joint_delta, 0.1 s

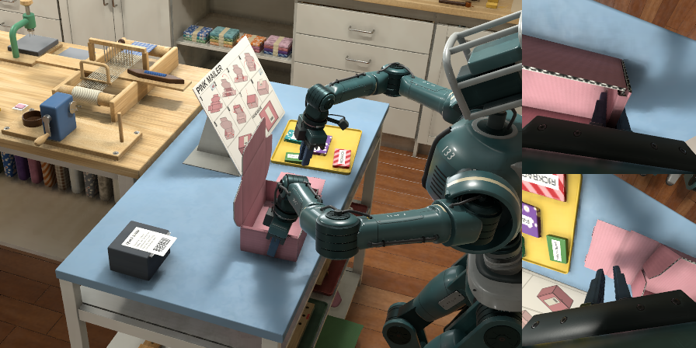R joints 84 43 -80 102 77 -93 24, 498 -193 102, 16 -4 -99, -54 83 -12, 16. L joints 94 34 -108 99 78 -68 68, 505 131 23, 23 -1 -97, 2 100 -1, 9. Torso joints 382. Base. Camera 195 1510 1199, 20 -81 -56, -97 -26 3

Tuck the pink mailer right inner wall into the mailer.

R483525512484503496609493 L491500497495498509498498 B500500500
